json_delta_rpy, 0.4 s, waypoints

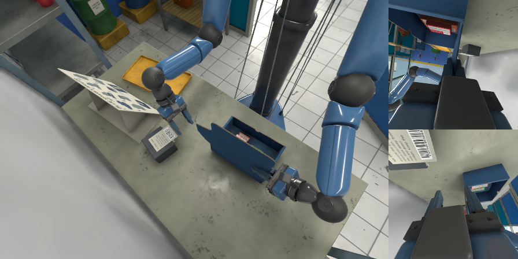R 578 -143 164, 14 48 -87, -98 19 -5, 56. L 574 171 155, -13 -85 -50, 99 -14 -2, 9. Base. Camera 779 145 820, -29 -33 -90, -56 82 -13

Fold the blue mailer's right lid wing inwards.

{"right": {"position": {"x": 33.5, "y": 31.4, "z": -3.8}, "rotation": {"roll": 10.8, "pitch": 0.0, "yaw": -4.8}}, "left": {"position": {"x": 0.0, "y": 0.0, "z": -1.2}, "rotation": {"roll": 0.0, "pitch": 0.0, "yaw": -0.1}, "grip": 0.00}}
